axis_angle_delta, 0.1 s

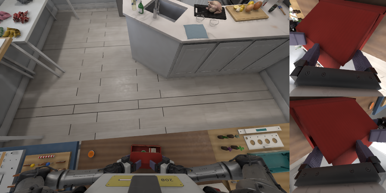R 47 -84 195, 22 62 -76, -16 79 59, 94. L 50 74 195, 21 -62 -75, 18 78 -60, 94. Base. Head 0 69. Camera 216 0 956, 36 0 -93, 0 -100 0

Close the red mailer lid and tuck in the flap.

right position: 1.8 0.2 -1.4; rotation: -0.17 0.98 -0.01 10.1; gripper: 9.4
left position: 1.8 -0.2 -1.5; rotation: 0.24 0.97 0.03 10.2
base: 0.0 0.0 0.0
